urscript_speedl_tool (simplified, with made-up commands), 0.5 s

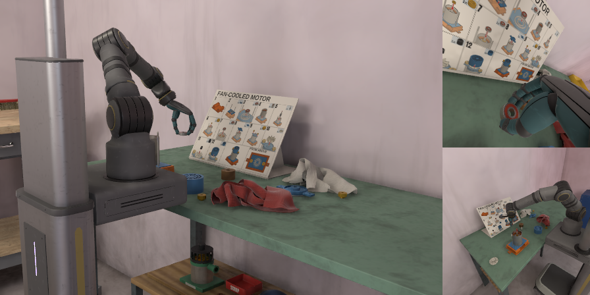R -131 319 1856, 0 100 0, 100 0 -4, 26, tips 13 19 104, 20 57 106, 6 58 105. Base. Camera 463, 0 20 98, 100 -1 0

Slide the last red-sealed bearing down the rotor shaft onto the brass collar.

speedl(in_tool([-0.062, -0.176, -0.094, -0.01, 0.00, -0.24]), a=5)
rq_move(221)
set_thumb([0.000, 0.000, 0.000])
set_index([0.000, 0.000, 0.000])
set_middle([0.000, 0.000, 0.000])
set_base([0.000, 0.000, 0.000])
